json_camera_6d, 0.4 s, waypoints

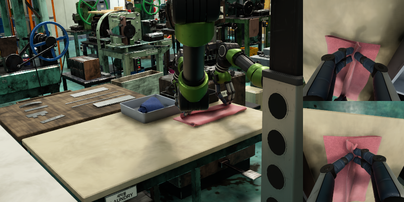R 345 1 1752, 22 97 12, 64 -5 -76, 0, tips 0 -8 146, 12 8 147, -12 6 147. L 148 47 1640, 21 97 11, -59 3 81, 0, tips 0 10 146, 12 -7 148, -12 -7 148. Base. Camera 581, -7 -95 -29
{"right": {"position": [0.345, 0.001, 1.752], "rotation": [0.734, -0.245, 0.634, 0.642, -0.055, -0.764], "gripper": 0.000, "thumb": [0.000, -0.008, 0.146], "index": [0.012, 0.008, 0.147], "middle": [-0.012, 0.006, 0.147]}, "left": {"position": [0.148, 0.047, 1.640], "rotation": [-0.781, 0.237, -0.578, -0.588, 0.035, 0.808], "gripper": 0.000, "thumb": [0.000, 0.010, 0.146], "index": [0.012, -0.007, 0.148], "middle": [-0.012, -0.007, 0.148]}, "base": [0.000, 0.000, 0.000]}

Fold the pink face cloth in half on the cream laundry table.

{"right": {"position": [0.346, 0.003, 1.753], "rotation": [0.734, -0.248, 0.633, 0.640, -0.061, -0.766], "gripper": 0.000, "thumb": [0.000, 0.005, 0.140], "index": [0.012, -0.004, 0.142], "middle": [-0.012, -0.003, 0.142]}, "left": {"position": [0.146, 0.051, 1.642], "rotation": [-0.780, 0.237, -0.579, -0.587, 0.044, 0.809], "gripper": 0.000, "thumb": [0.000, -0.004, 0.140], "index": [0.012, 0.004, 0.143], "middle": [-0.012, 0.005, 0.143]}, "base": [0.000, 0.000, 0.000]}
